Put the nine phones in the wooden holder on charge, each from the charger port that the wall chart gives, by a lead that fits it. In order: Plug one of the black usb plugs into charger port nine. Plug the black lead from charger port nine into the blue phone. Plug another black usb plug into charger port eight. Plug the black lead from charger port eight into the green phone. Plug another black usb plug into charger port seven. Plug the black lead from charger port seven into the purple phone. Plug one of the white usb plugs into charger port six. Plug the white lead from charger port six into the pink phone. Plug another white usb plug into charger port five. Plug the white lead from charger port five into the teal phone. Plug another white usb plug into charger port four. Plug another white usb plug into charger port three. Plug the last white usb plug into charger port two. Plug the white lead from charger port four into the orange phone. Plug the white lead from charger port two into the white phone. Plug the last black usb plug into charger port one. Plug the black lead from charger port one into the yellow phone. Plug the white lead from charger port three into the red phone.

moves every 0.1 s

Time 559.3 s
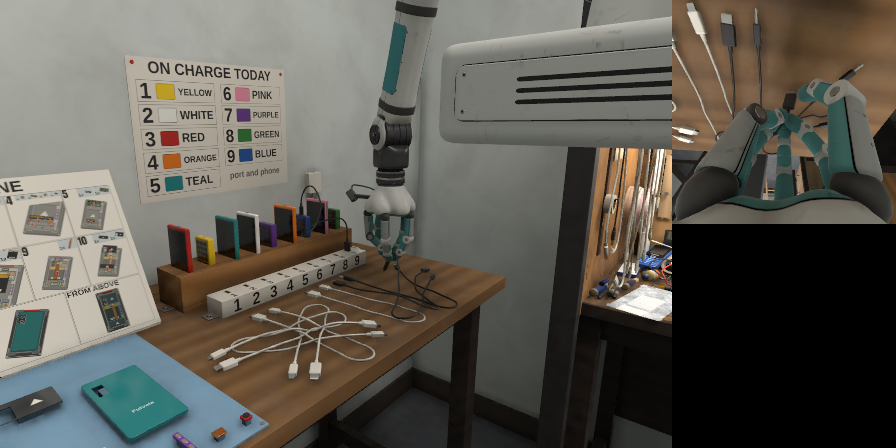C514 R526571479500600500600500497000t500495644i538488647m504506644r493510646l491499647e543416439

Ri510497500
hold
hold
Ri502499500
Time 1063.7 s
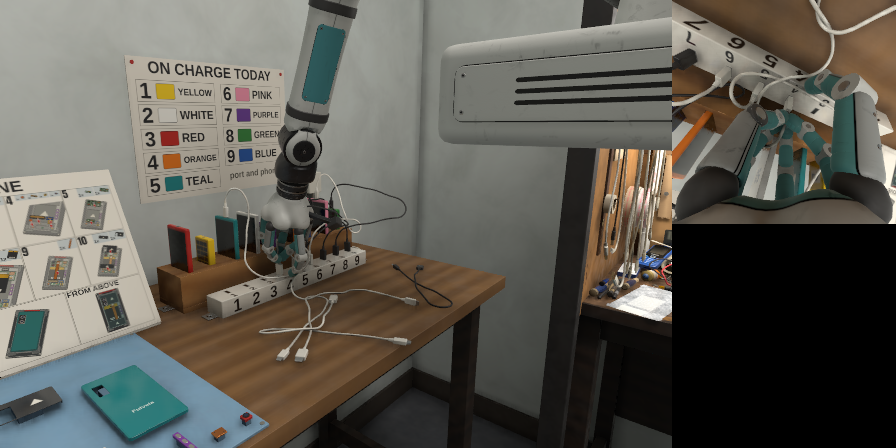C514 R469570473479594528406489467000t500496643i548484647m506506643r496511646l491501644e516420422

hold
Rl514500491
hold
Rt500505495m502504500r494501500l496494501
Rt500491499m504505500r493503500l495494501
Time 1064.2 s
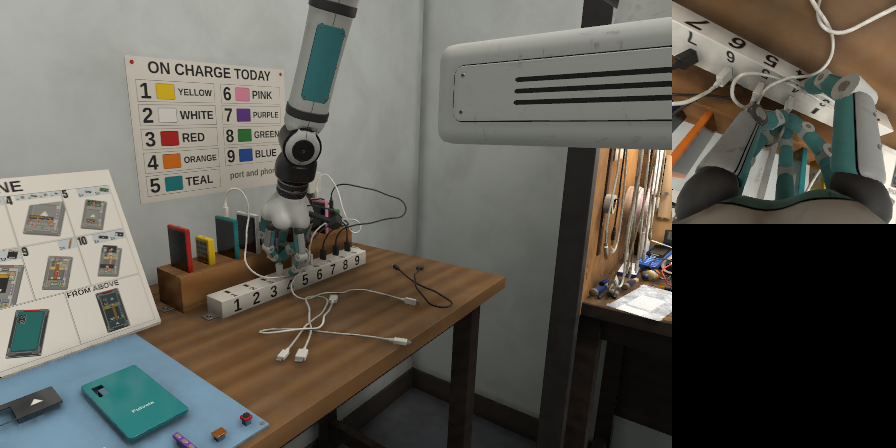C514 R469569473480594528406489467000t500496643i548484647m506506643r496512646l491502644e516420422

Rm504505500r493503500
R501498499t500491499m504506500r495504500l494494501
Rt500487502m503506500r496505500l493496501
Rt500485503m504506500l493497501
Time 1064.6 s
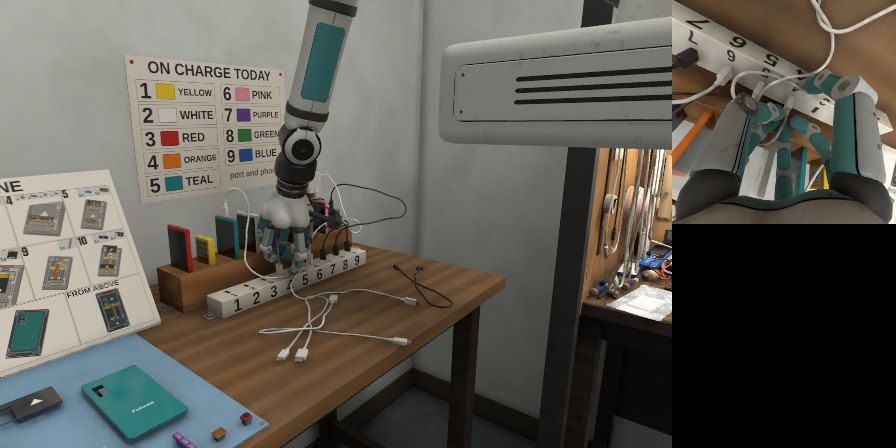C514 R469569473480594528406489467018t500486642i548484647m510513643r488516646l484495646e516420422

Rt500483504m505508502
Rt500483503m506509502l497499501
Rm506509503
Rm506508502
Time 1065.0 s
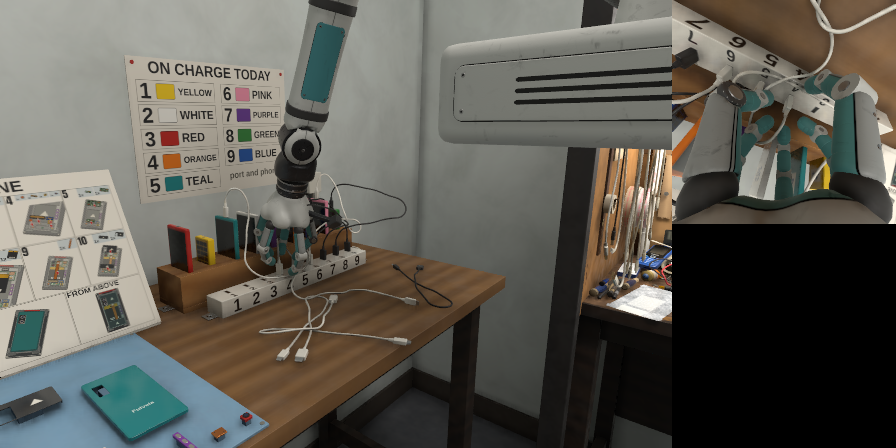C514 R468569473480594528406489467041t500465646i548484647m516522645r486518646l480493646e516420422

hold
hold
R506494494
R511487488
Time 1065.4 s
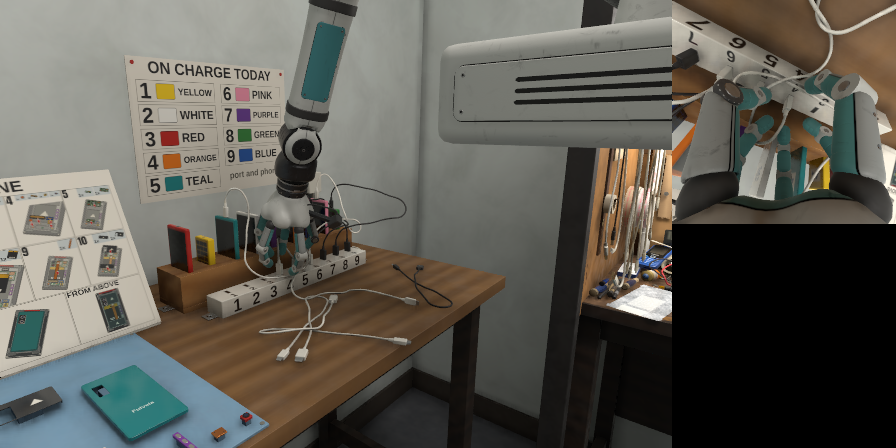C514 R469568472480594528406489467047t500463646i548484647m520527646r486518646l479493647e516419422

R514478483
R517473480
R520473479500500499500
R522476480499499499500
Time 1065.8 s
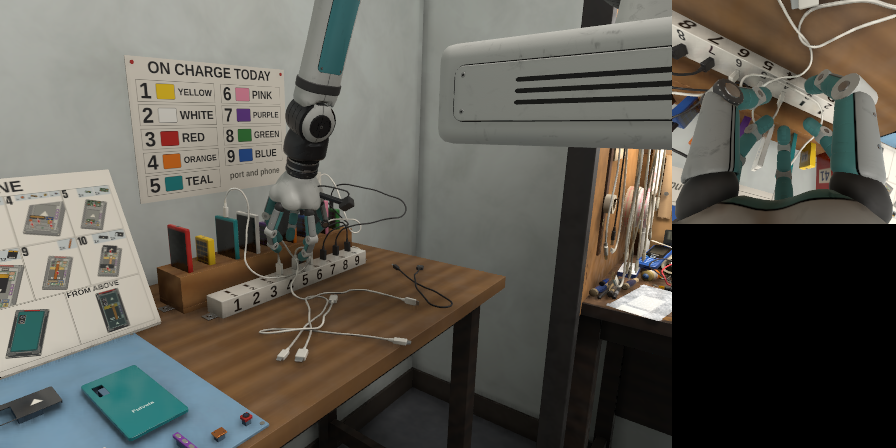C514 R475558465480594528406490467047t500463646i548484647m520527646r486518646l479493647e521407416

R520481483498499499500
R516486487498500499500
R510494492
hold
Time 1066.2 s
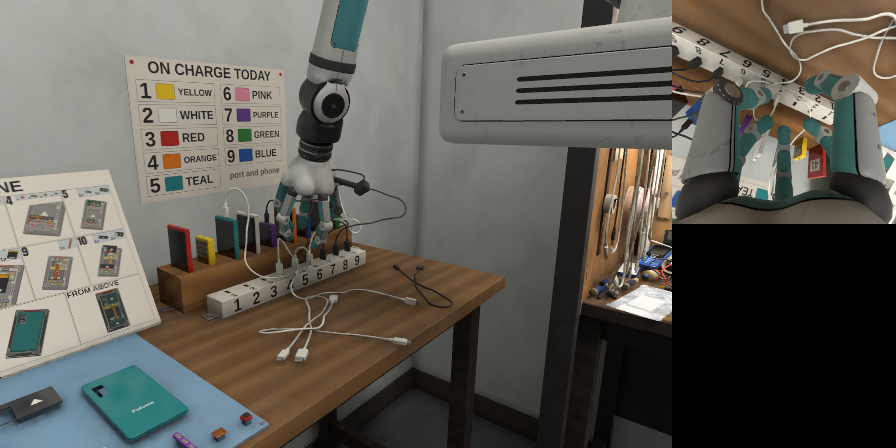C514 R481551459481595526406490467047t500463646i548484647m520527646r486518646l479493647e525400413

hold
hold
R502485499502503498500t500495498i527491501m505507498r503497491l470490507
R501469499503506497500t500498494i565479482m502504494r503496486l411471485
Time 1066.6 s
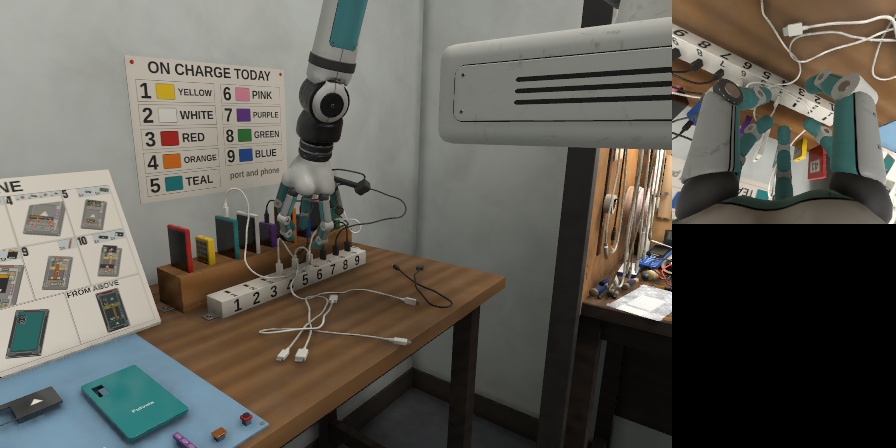C514 R481550459483595527405492469047t500462646i552483648m521528646r487517645l475492648e526399411

R501459499502508497500t500503490m500500490l412472481
R503457499501509497500t500508488m496495488
R507457499498511497500t500510492m495493492
R513460498494513497500t500509496m494492496
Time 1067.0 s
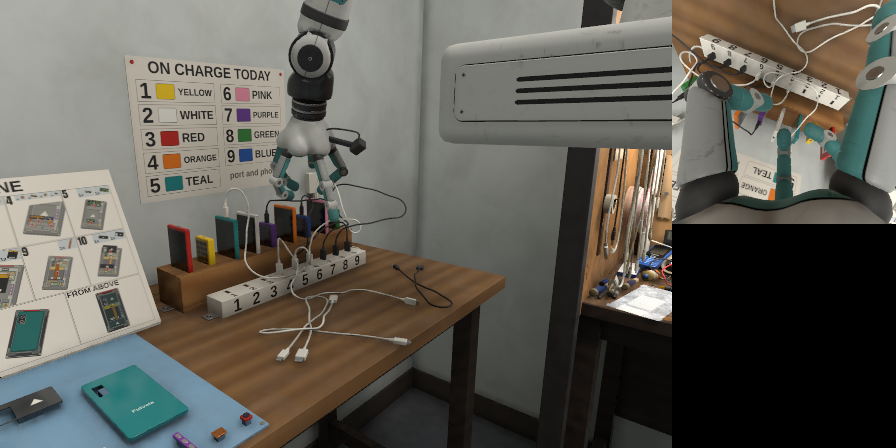C514 R483532459491595530402496482039t500468634i612464630m519526634r490514632l390464632e533388402

R526475497489516497500m494491499
R535493496485517497500t500506499m494491499l499499499
R531516498481516497500t500506499m497495499
R520534500480514498500t500506499m497496499
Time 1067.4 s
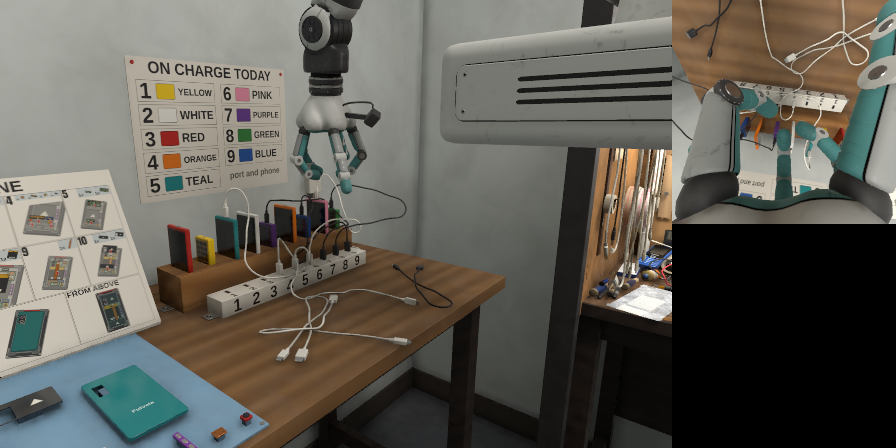C514 R494528456499599511400499505026t500476633i613463629m513517633r490514632l387463629e538386404

R510549500487509499500t500505500
R504555500t500499500m499500500
R503556499t500502498i498501502m498498498r502497498l501501501
R502553499t500501500i501500500m499499500r500501500l500501500
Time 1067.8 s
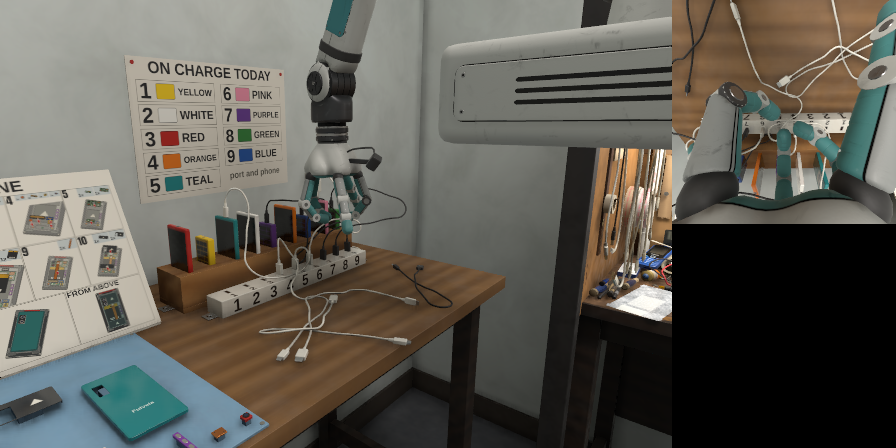C514 R497551456501600499401501513022t500479632i613463629m511516632r490514632l387463629e530400417

R501545500501500501500t500502499i500500501m499499499r501499499
R501534500t500504498i496501504m498497498r502497498l503501503
R502518500t500508495i494502506m496494495r504494495l506501505
R502505499t500507496i494502505m496494496
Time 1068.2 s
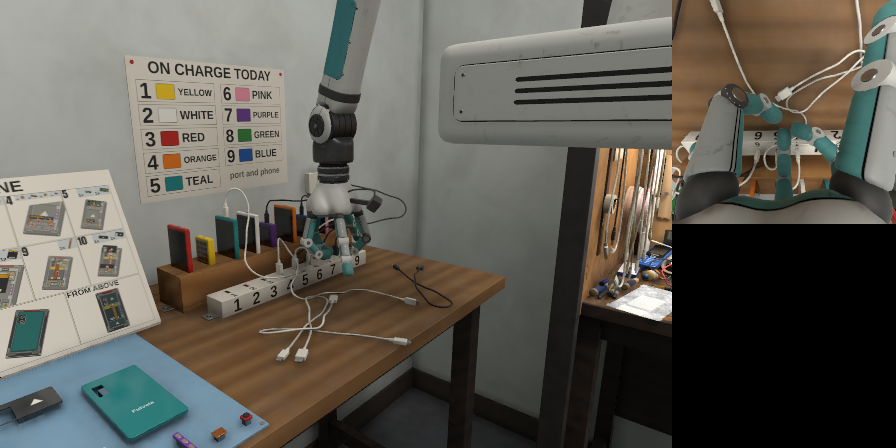C514 R497566456501600500401501513014t500484629i610464632m509512630r492511630l390464632e525411424

Rt500497503i503499497m502502503r498503503l498499498
Rt500495505
hold
hold
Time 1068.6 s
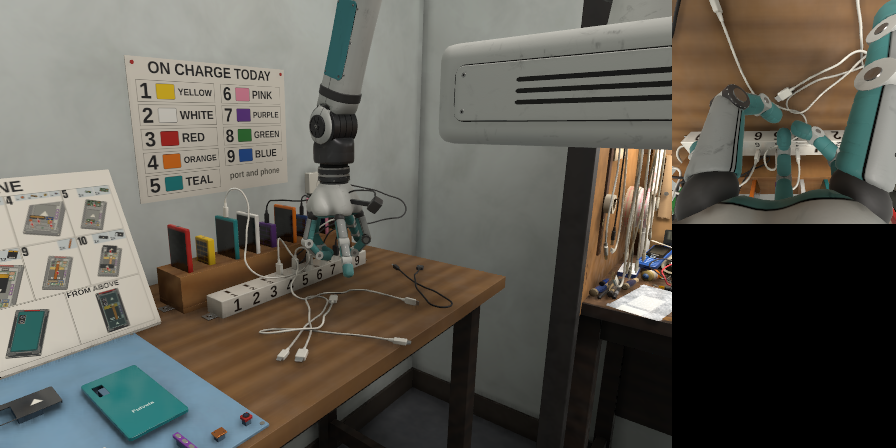C514 R497566456500600500401500513018t500482632i612464630m510514632r490513632l388464630e525411424

Rr499501500
Rl499500499
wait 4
R500499500
hold
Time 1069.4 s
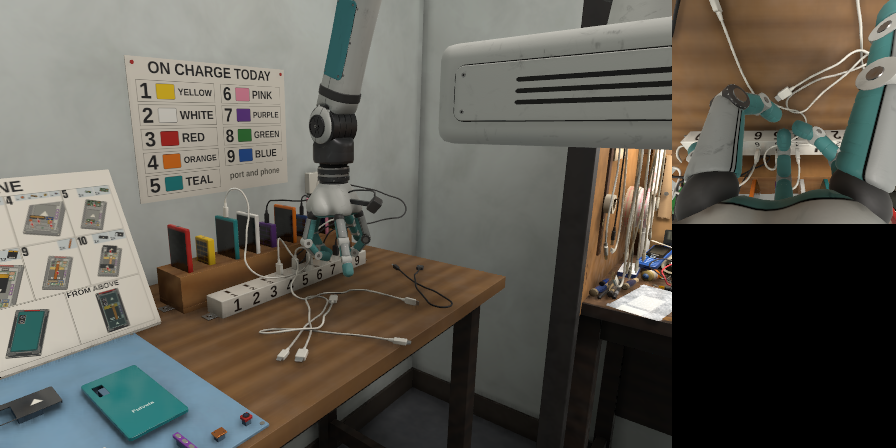C514 R497566456500600500401500513020t500482633i613463629m511514633r490514632l387463629e525411423

hold
hold
R501510501t500497500m502503500r498503500
R500521502500501501500
R499526502
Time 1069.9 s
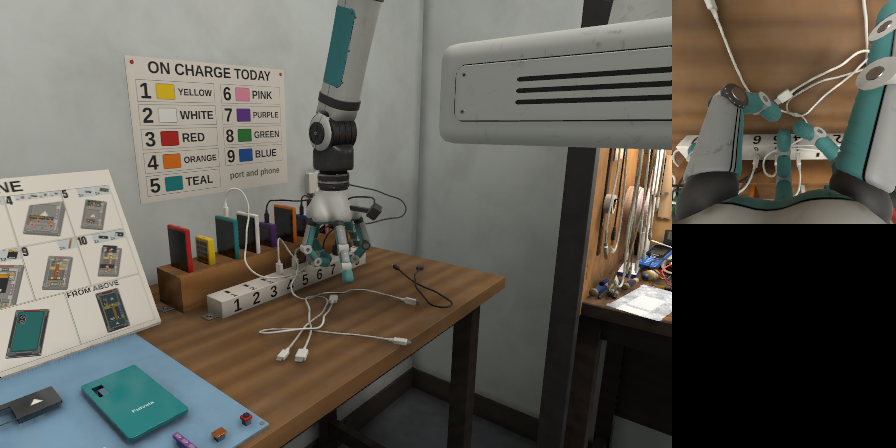C514 R496570456500600500401500514024t500480633i613463629m512516633r488516632l387463629e523414425

R499525502500501500500
R500525501
R501524500
R501521499
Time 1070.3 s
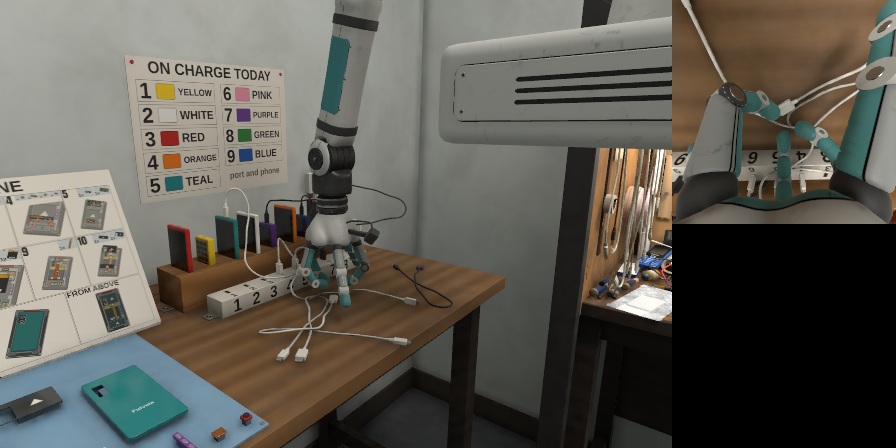C514 R496582457500600499401500515026t500479633i613463629m513517633r488517632l387463629e520424429

R501516500
R501510500
R501505500
R500502500
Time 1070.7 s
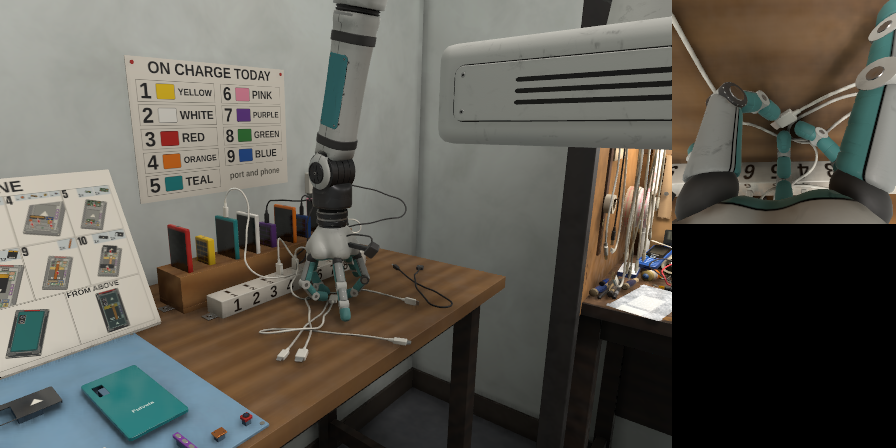C514 R496587457500600500401500515026t500479633i613463629m513517633r488517632l387463629e519428430

hold
hold
hold
Rt500504500m498497500r502497500
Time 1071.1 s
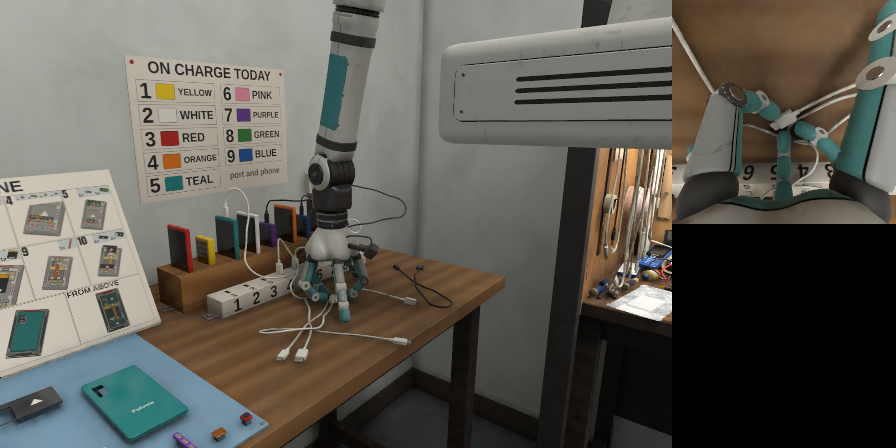C514 R496587457500600500401500515026t500479633i613463629m513517633r488517632l387463629e519429430

Rt500505500m497496500r503496500
Rt500505500m497496500
Rt500505500m497496500r503496500
Rt500505500m497496500r503496500
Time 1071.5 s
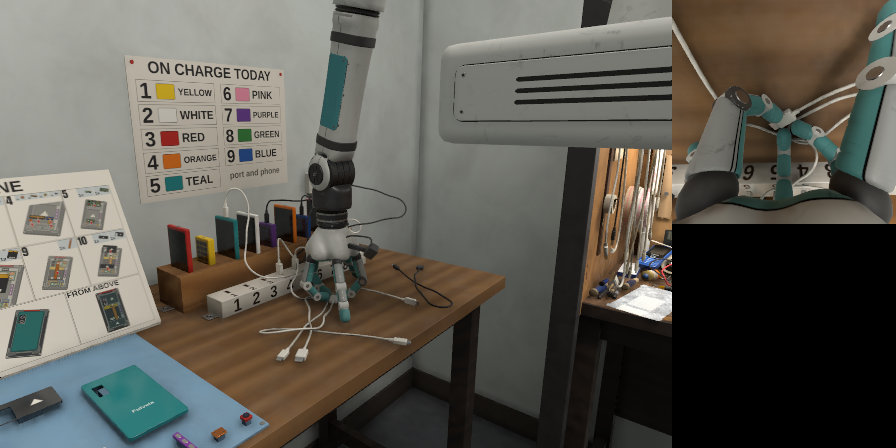C514 R496587457500600500401500515016t500485633i613463629m510513633r490513633l387463629e519429430

Rt500501500m499500500r503496500
Rt500503498i499500501m498497498r502498498l501500501
Rt500506496i496501504m497495496r503496496l505501504
Rt500507496i494502505m496494496r503495496l506502505
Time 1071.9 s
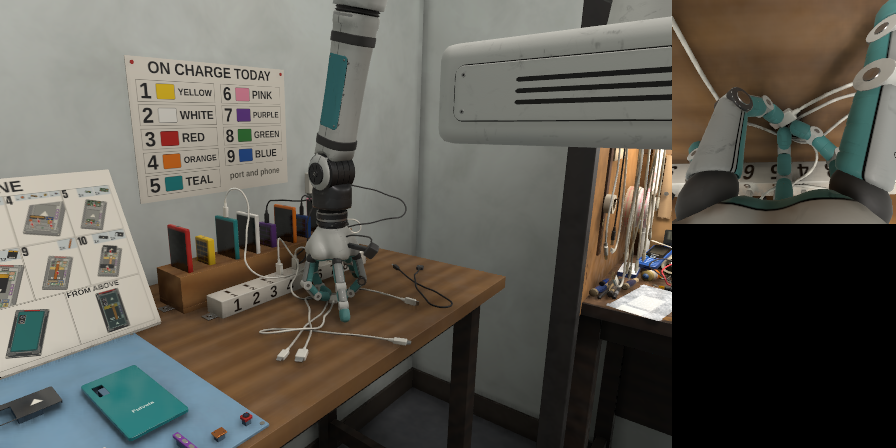C514 R496587457500600500401500515015t500486633i611464631m509513633r491513634l389464631e519429430

Rt500507496i494502505r504494496l506502505
Ri494502505l506502505
R501500499i494502505r504494495l506502505
Rt500507495i494502505l506502505
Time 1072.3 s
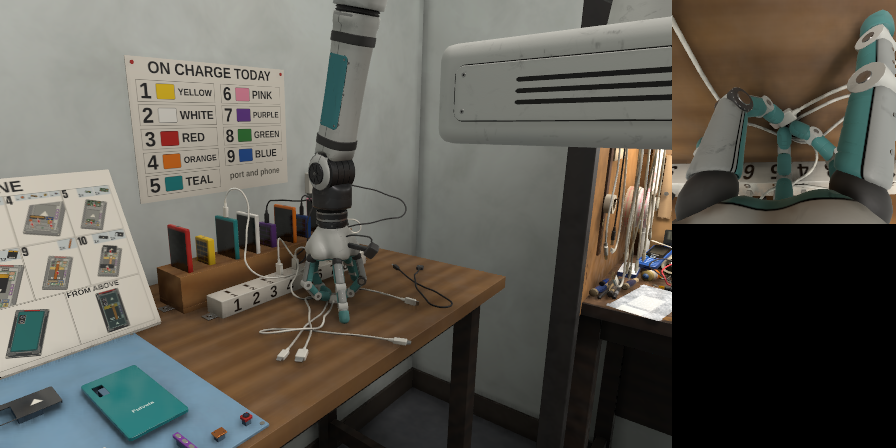C514 R496587457500600500401500515014t500486633i605466636m508513634r491513634l395466636e519429430

Ri494502504l506502504
Rl506502504
R504500498500502500500i497501502l506502504
R508500496500507500500i495502503l507502504
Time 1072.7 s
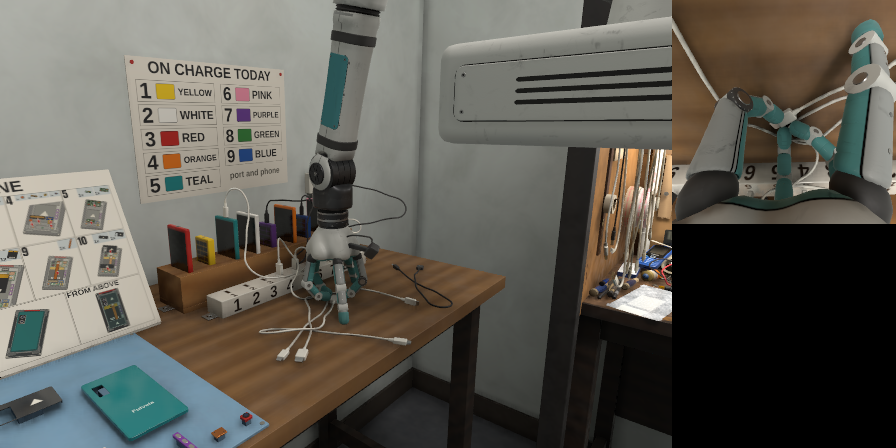C514 R497587457500600500401500517014t500486633i599468640m508513634r491513634l401468640e519428430

R513500494500512500500
R518500492500517501500
R523501489500522501500i496501502l505501503
R527501486500527500500i496501502l505501503
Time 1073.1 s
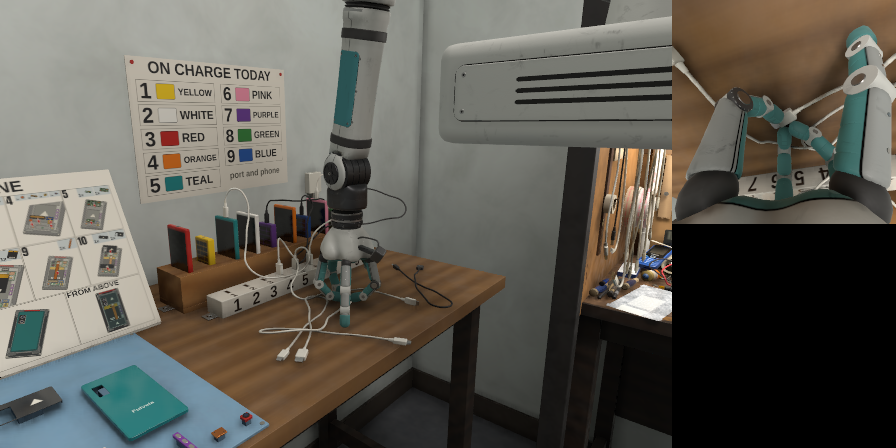C514 R504586453500600500410500543014t500486633i595469642m507513633r491513634l404470642e521426431

R530501482500531500500
R532502477500535500500i496501502l504500502
R530502473500535500500
R525502471500534500500i496501502l503499501
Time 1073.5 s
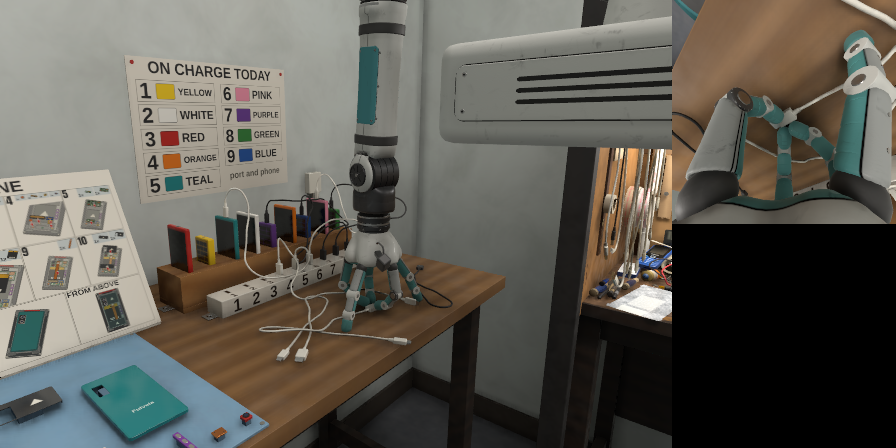C514 R516586444500600500440500580014t500486633i594471643m507513633r491513633l405471643e525423432

R520502473500530500500
R515502476501525500500
R512502480501519501500i496499502l504500502
R510503484500514501500
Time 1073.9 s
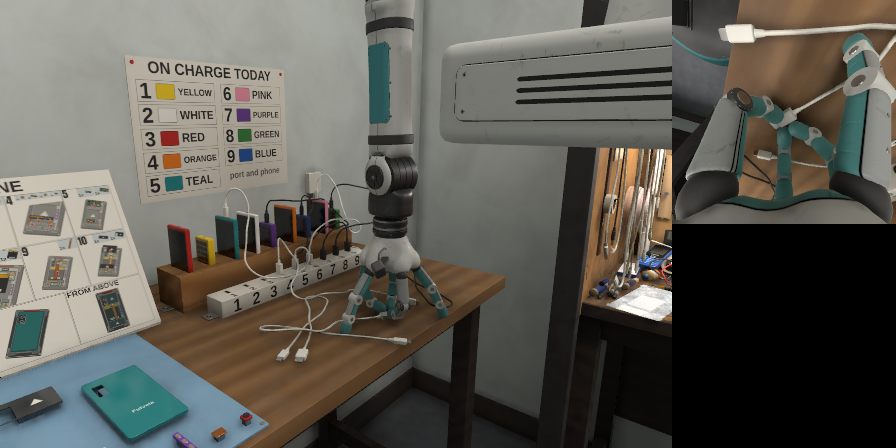C514 R521586435500600500470500596014t500486633i593472644m507513633r491513633l406471643e525422431

R507503488500510500500
R503502494
hold
hold
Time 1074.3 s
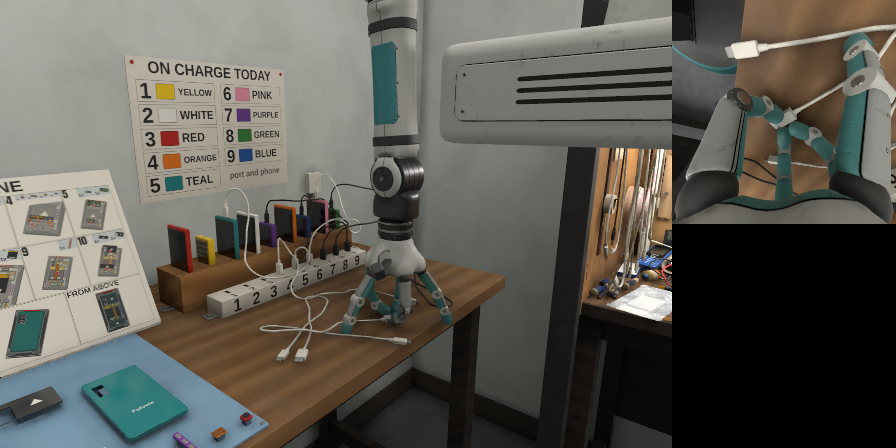C514 R522586433499600500477500597014t500486633i593472644m507513633r491513633l409471645e525422431

R501499500500500500500
hold
R500500500
hold
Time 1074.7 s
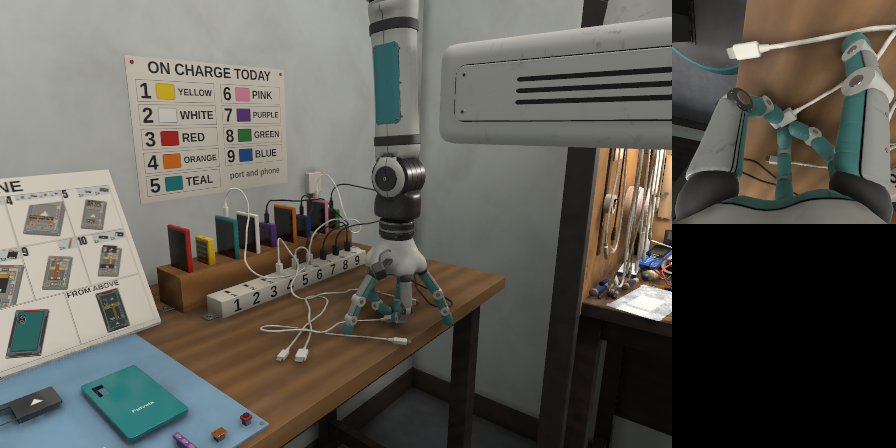C514 R522586433498600500478500597014t500486633i592471644m507513633r491513633l409471645e525422431

hold
hold
R501499500500500500500
hold
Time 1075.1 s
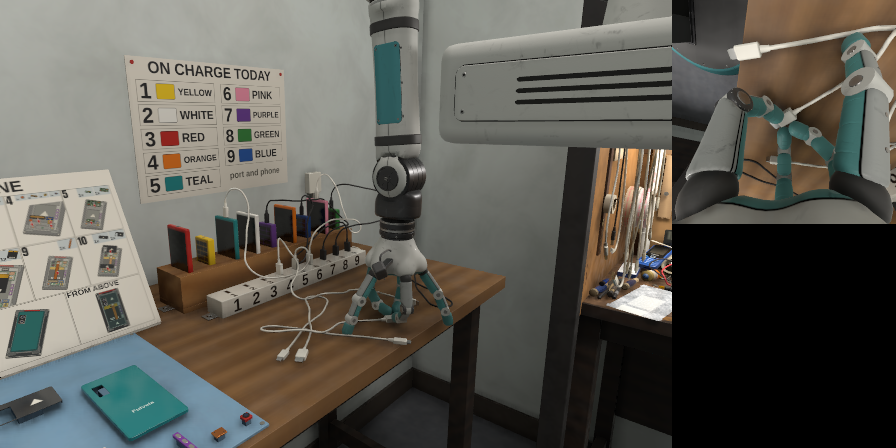C514 R523586433498600499478500598014t500486633i592471644m507513633r491513633l409471645e525422432

hold
hold
Ri499500500l501500500
Rt500505496i502499499m499495496r502496496l498499498
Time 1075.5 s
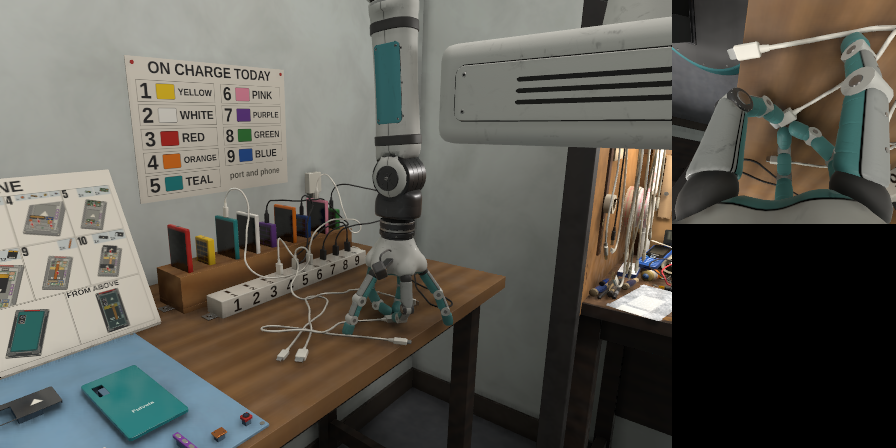C514 R522586433498600499478500597014t500486633i592471644m507513633r491513633l409471645e525422432

Rt500500498i509497494m502499498r500500498l488496493
Rt500495499i518494488m505503499r497503499l481494488
Rt500494499i518494487m505504500r496504500
Rt500493500i514495489m505505500l489496491
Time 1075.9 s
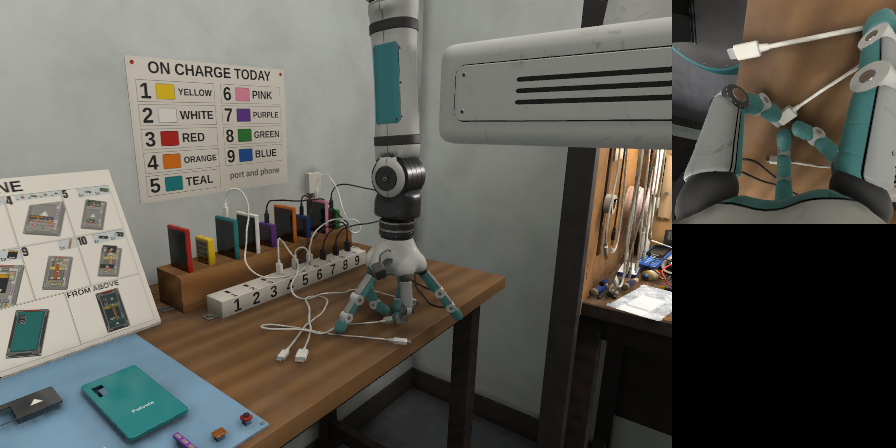C514 R522586433498600499478500597022t500481632i608465633m511515632r489515632l392465634e525422432

Rt500497500m502503500l494498494
Rm501501500
hold
Rl498499498
Rl496498496
hold
Rl497499498
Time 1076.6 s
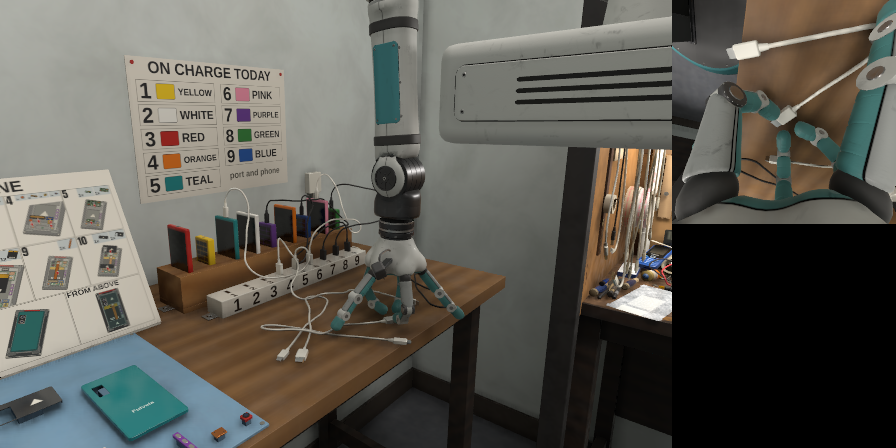C514 R522586433498600500478500597026t500479632i613463629m512517632r487517633l391464633e525422431

Rr501499500l496499496
R501496499500499499500t500501500m500499500r501500499
R500490499t500504498i498501502m498497498r503497498l499500499
R500483499501500499500t500503500i501500500m498498500r502498500l499500499
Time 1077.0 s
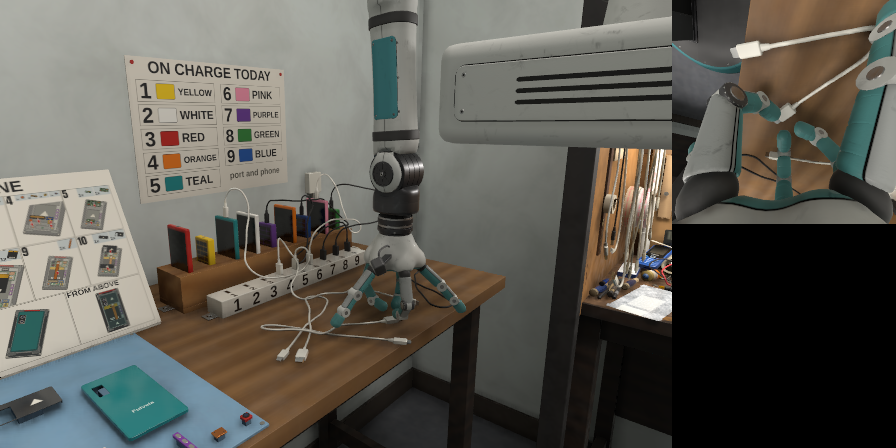C514 R522584433499600500477500597023t500481631i612464630m512516632r489515632l388464630e525420430

R501476500t500503498i499500501m498497498r502497498l501500501
R502476500500495499500t500507496i495501504m496494496r505493496l505502504
R501482500500486500500t500499501i499500500m501501501r500500501l499500499
R501488499500478500500t500502499i500500499m499499499r501498499l501500501
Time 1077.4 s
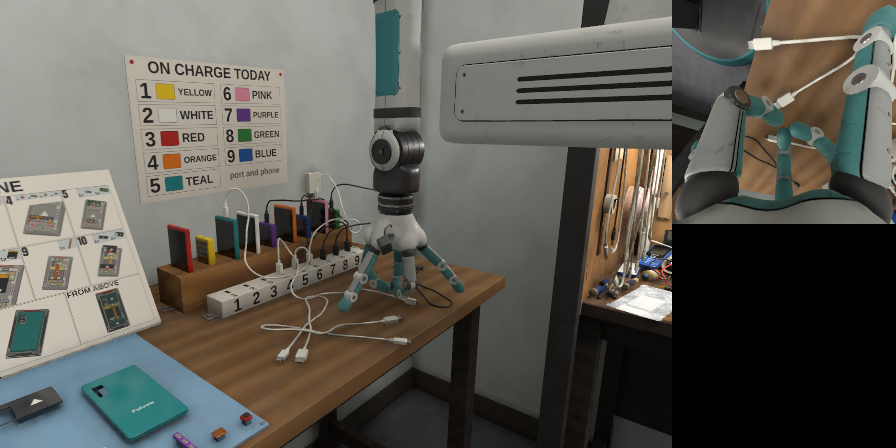C514 R522575433500600500464500593015t500485630i607465634m510513630r492512631l390464631e528411426

R500491500500472500500t500496503i507498493m501502503r497504503l496499497
R501493500500469500500t500498502
R501494500500468500500m501501502
R501494499500469500500i504499496r499501501
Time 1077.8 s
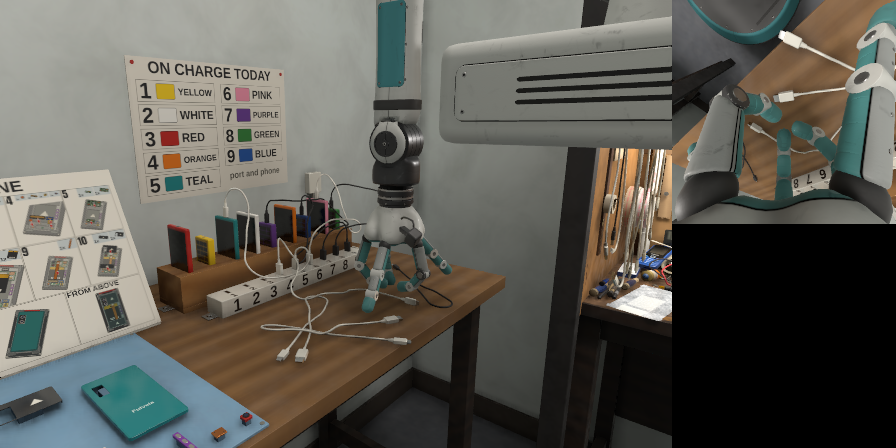C514 R522572433500600500426500568020t500482632i610464632m510514632r489515632l387464629e529408425

R501494500500470500500i504499496
R501494500499470500500
R500494500499469500500
R500494500499469500500
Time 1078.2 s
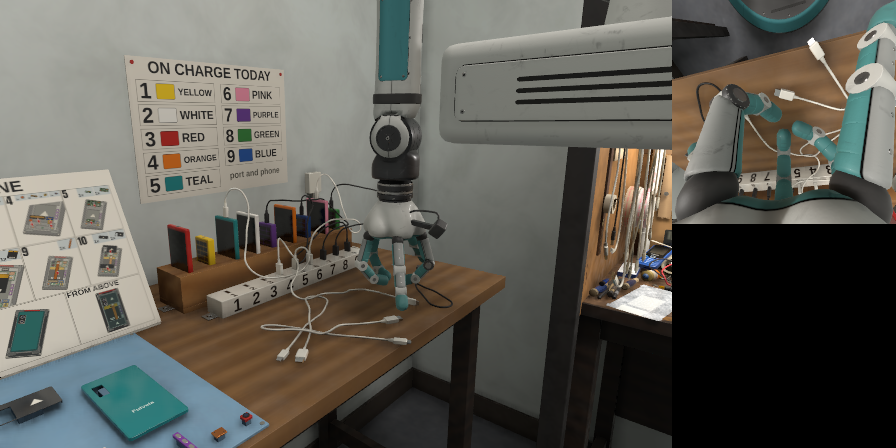C514 R522570433500600501404500528020t500482633i610465632m511514632r489515633l387464629e529406423

R500494499499469500500
R500493499499468500500
R499493500499468500500
R498495500498469500500
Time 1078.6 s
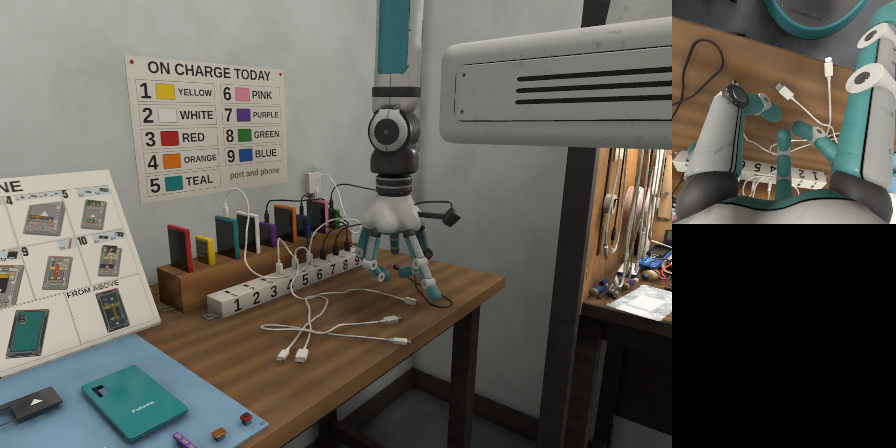C514 R522567433501600501402501481020t500482633i610465632m511514632r489515633l387464629e530404422

R497496499498469500500
R496496499498468501500
R496497499499468501500
R496498498499468501500
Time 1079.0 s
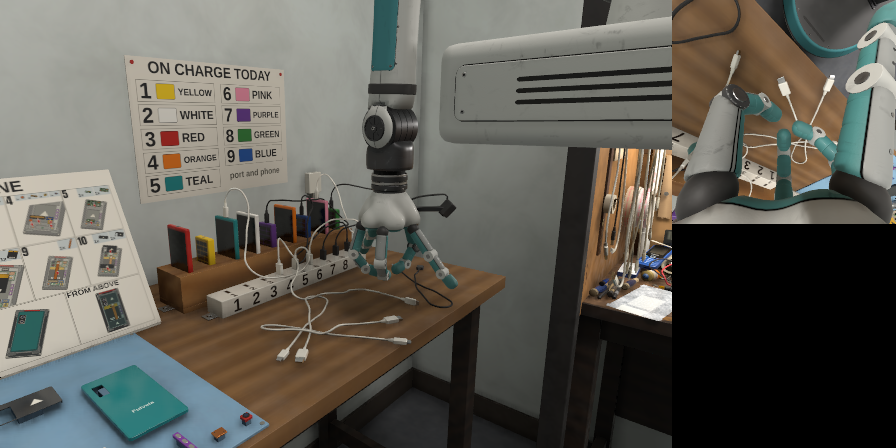C514 R519566433500600500421500439020t500482633i610465632m511514632r489515633l387464629e530403420

R496499498499468500500
R496500499500468500500
R496500499500468500500
R496500498499468500500
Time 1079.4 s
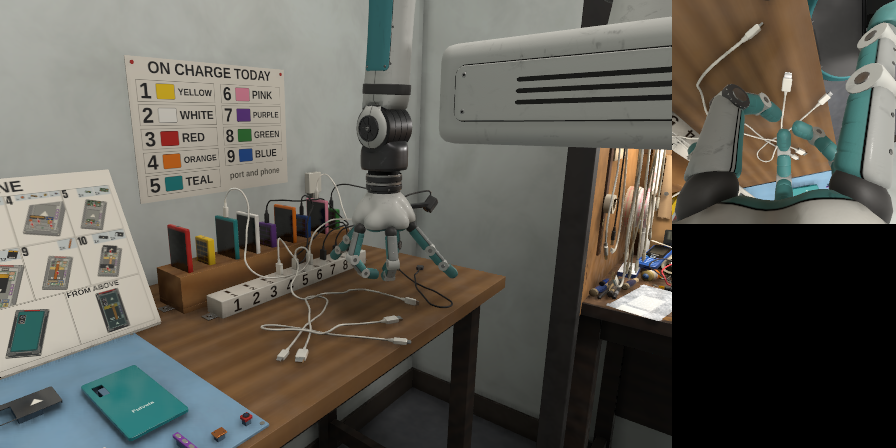C514 R517567432501600499458500409020t500482633i610465632m511514632r489515633l387464629e528403419

R496500498499468500500
R496500499500470501500
R497500499501474501500
R498500499501481501500
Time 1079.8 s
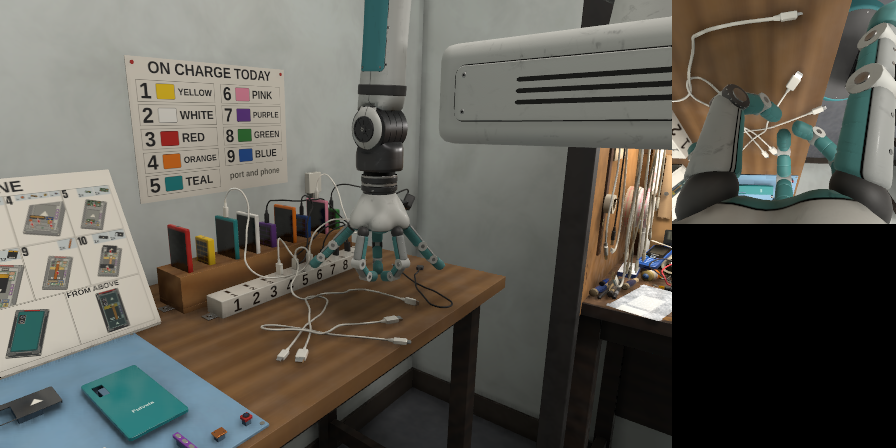C514 R515567431501600500498500400020t500482633i610465632m511514632r489515633l387464629e527404419

R500500499500491501500
hold
R501500500500500500500
hold
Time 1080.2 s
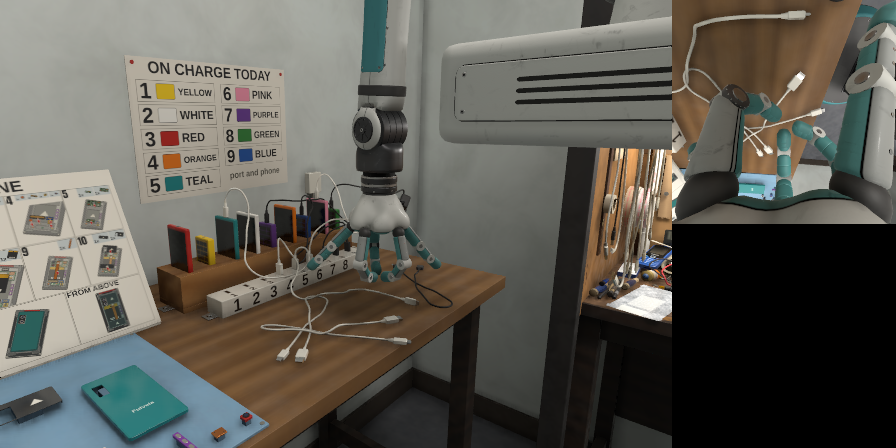C514 R515567431500600500503500400020t500482633i610465632m511514632r489515633l387464629e527404419

R501499500
hold
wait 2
R501510499500498500500
R502521497500496500500
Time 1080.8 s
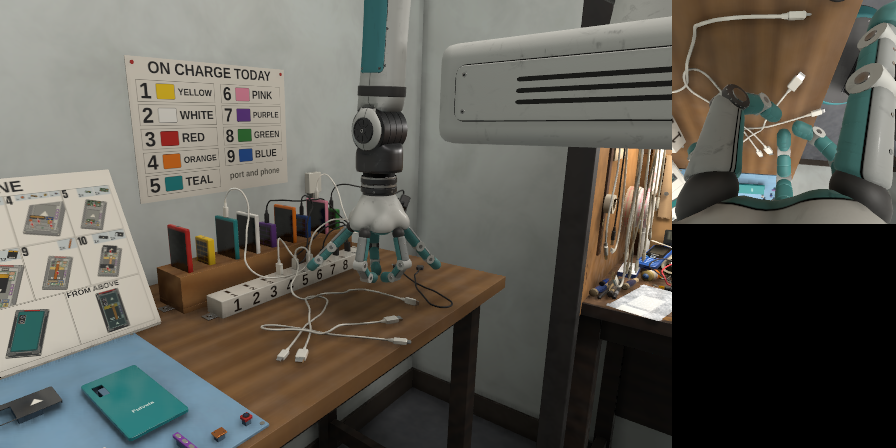C514 R515568431500600500504500400020t500482633i610465632m511514632r489515633l387464629e526405419

R502526496500496500500
R502525497500496501500
R502525498
R501524499
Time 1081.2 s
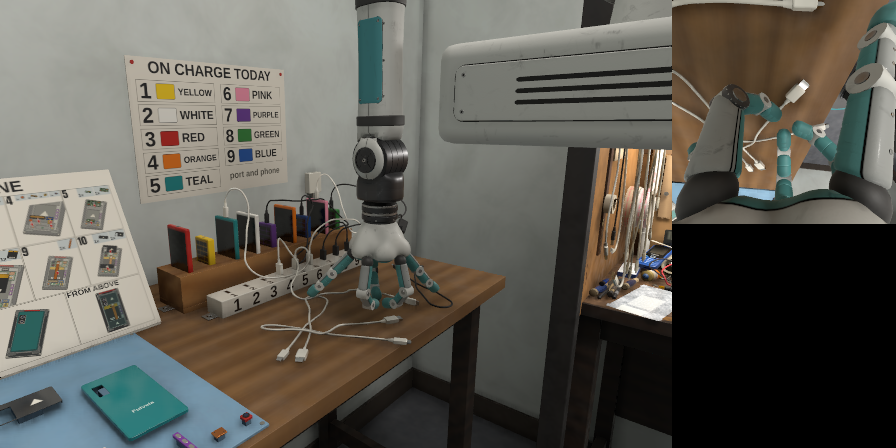C514 R516580430500600500509500400020t500482633i610465632m511514632r489515633l387464629e521416424

R501521500
R501517500
R501511500
R501507500
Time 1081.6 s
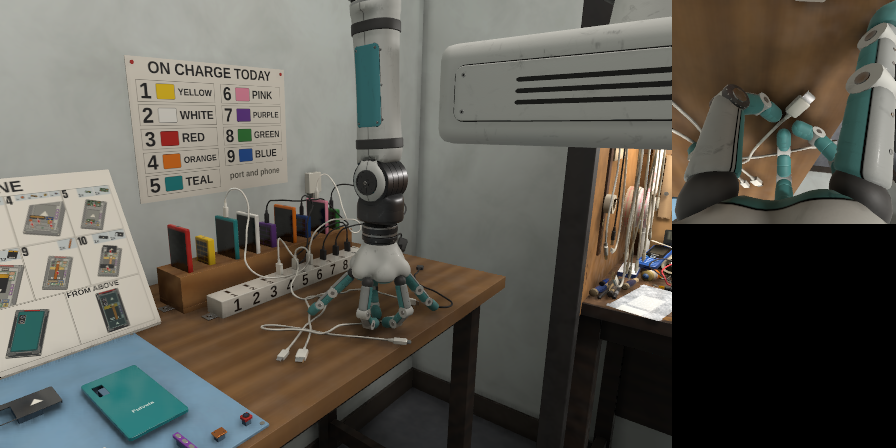C514 R516587430500600499509499400020t500482633i610465632m511514632r489515633l387464629e519423427

R501503500
R501501500
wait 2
Rt500503500i503499497m498498500r502498500
Rt500504500m497496500r503496500
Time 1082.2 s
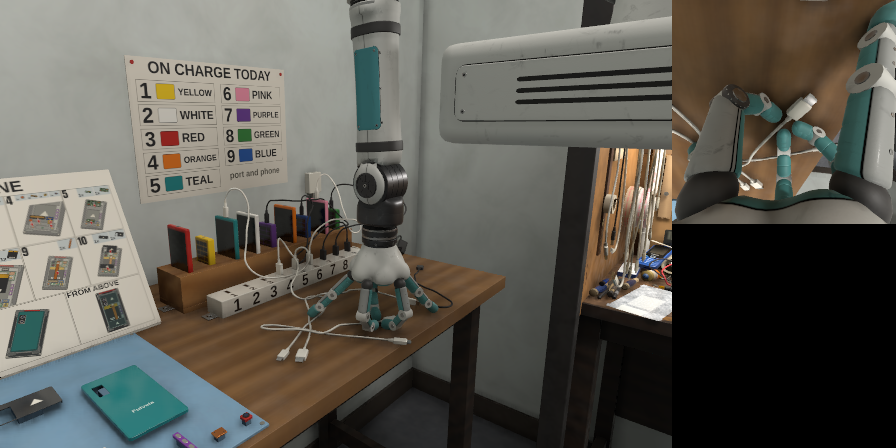C514 R515588430500600500509500400019t500483632i610465632m510514632r489514632l387464629e519424427

Rt500504500
Rt500504501m497496501r503496501
Rt500504501m497497501r503496501
Rt500504501m497497501
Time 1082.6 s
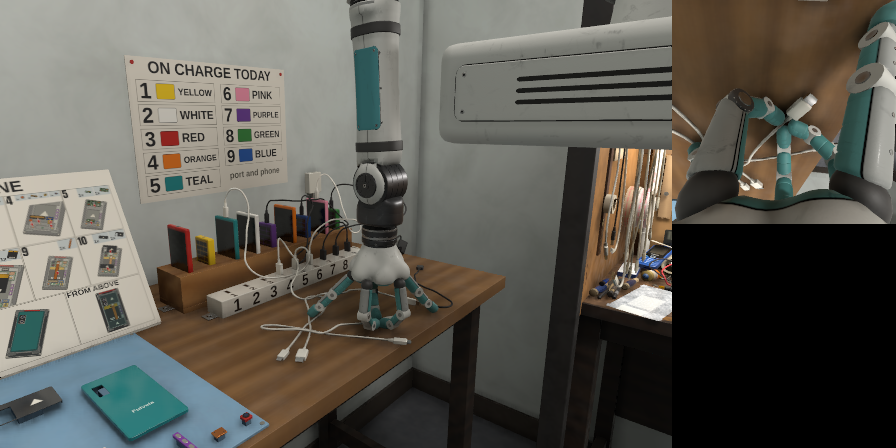C514 R515588430500600500509500400008t500488632i610465632m507510633r493510633l387464629e519424427

Rt500505500m497496500r503496500
Rt500505500m497496500r504496500
Rt500505500m496495501r505495501
Rt500502499m495495501r505495501
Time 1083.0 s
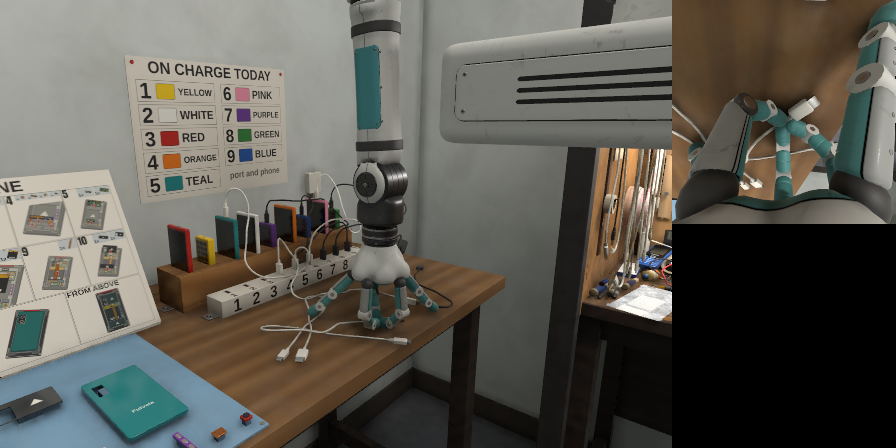C514 R515588430500600500509500400002t500492634i610465632m506507634r493507634l387464629e519424427

Rt500505496m497497496r504497496l501500501
Rt500507495i501499499m497496495r505496495l502500502
Rl503501503
Ri500499500
